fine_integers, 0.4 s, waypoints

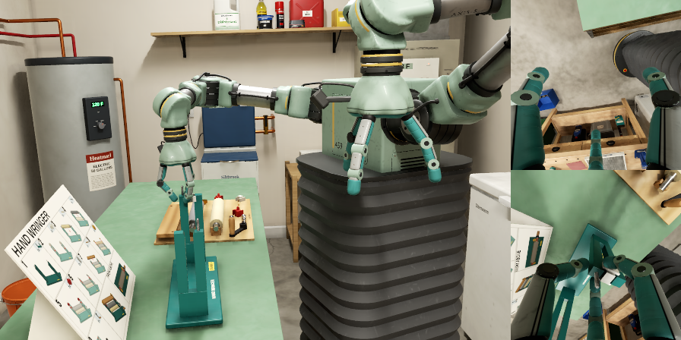R 491 -188 203, -4 2 -100, -96 26 4, 27, tips 0 -20 145, 20 10 146, -20 10 146. L 316 412 367, 0 0 -100, 0 -100 0, 142, tips 0 82 147, 71 -41 147, -71 -41 147. Base. Camera 747 994 539, -36 -91 -22, -93 37 -3
49066,-18772,20281,18981,-24770,-624,2712,0,-2003,14537,1997,985,14620,-1994,1017,14628,31607,41215,36705,31392,21,-19,14210,0,8200,14657,7109,-4104,14653,-7110,-4104,14653,0,0,0

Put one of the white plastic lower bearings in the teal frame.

49218,-18865,14267,16593,-21711,-6367,1225,0,-2014,14555,1570,892,14491,-1573,892,14492,31680,41213,36686,31401,22,-10,14210,0,8201,14657,7109,-4104,14653,-7110,-4104,14653,8,8,2
